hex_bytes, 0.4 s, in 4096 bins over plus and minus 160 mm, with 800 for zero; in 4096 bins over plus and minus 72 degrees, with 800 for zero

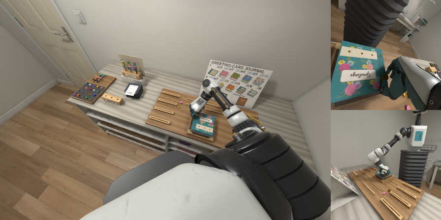R 210 650 409, 0 100 0, -80 0 -60, 9, tips 16 30 107, 18 64 108, 6 43 74, -10 40 66, -22 39 60. Base. Head -25 55. Camera 733, 0 82 57, 100 0 0

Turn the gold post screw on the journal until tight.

8127DC8028037F9C3CFFF80A8227E680E7DD7E88017FB7E88008077E080A80D7EB800800800800800
